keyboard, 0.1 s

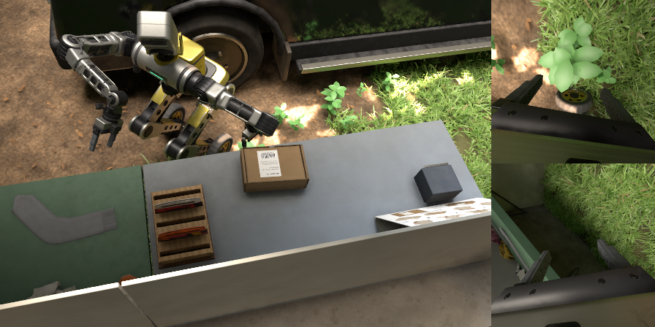R -503 1399 871, -38 74 -55, 42 67 61, 89. L 125 1771 1158, 5 100 1, -69 4 -73, 110. Base. Camera 2146, 4 87 50, 100 -5 0

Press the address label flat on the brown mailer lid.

R> z21 L> r2
